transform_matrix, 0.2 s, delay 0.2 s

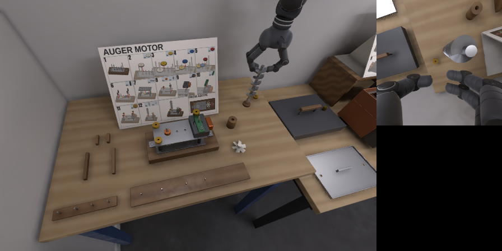R 964 -530 145, -1 0 -100, 52 85 0, 26, tips 0 -25 158, 15 24 160, -15 24 160. Base. Camera 530 34 588, 53 -28 -80, -42 -91 4
matrix: -0.854 0.520 -0.011 0.964 0.520 0.854 0.004 -0.530 0.012 -0.002 -1.000 0.145; gripper: 0.026; thumb: 0.000 -0.025 0.158; index: 0.015 0.024 0.160; middle: -0.015 0.024 0.160
base: 0.000 0.000 0.000

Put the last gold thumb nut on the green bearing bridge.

matrix: -0.854 0.521 -0.004 0.945 0.521 0.854 0.001 -0.540 0.004 -0.002 -1.000 0.053; middle: -0.015 0.025 0.160
